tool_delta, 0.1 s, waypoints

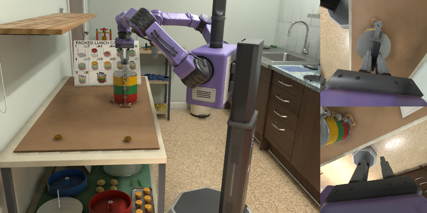R -24 305 1746, -1 100 0, 13 1 99, 39. L -176 310 1584, 0 100 -1, -99 0 -11, 17. Base. Camera 536, 1 33 94, 100 -2 0

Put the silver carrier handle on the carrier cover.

R500500501 L500500514500500500483 B500500500
